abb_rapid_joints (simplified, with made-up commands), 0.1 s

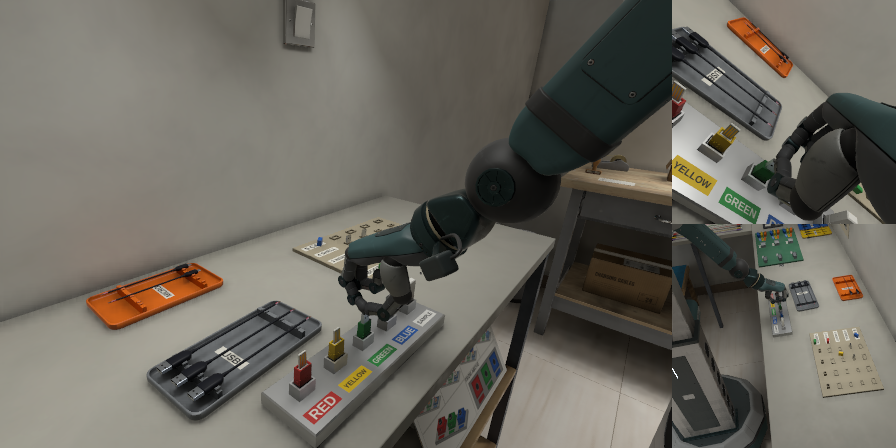R joints 96 9 136 -8 0, 31 -456 61, 0 -9 -100, -10 -99 9, 0, tips 17 41 106, 19 50 107, 7 45 63. Torso joints 517. Base. Camera 383 -248 328, -75 -56 -35, -61 79 5
MoveAbsJ [95.5,9.5,136.1,-8.0,0.5], v10, fine, tool0;
g_MoveTo 0.0;
Set_thumb [17.1,40.9,106.2];
Set_index [19.5,50.0,107.4];
Set_middle [6.9,45.1,63.2];
Set_torso [516.9];
Set_base [0.0,0.0,0.0];

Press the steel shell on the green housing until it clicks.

MoveAbsJ [95.5,7.7,134.7,-5.0,0.5], v150, fine, tool0;
Set_thumb [18.6,41.9,103.7];
Set_index [19.5,52.0,104.4];
Set_middle [5.9,44.1,68.8];
Set_base [0.1,0.0,0.0];
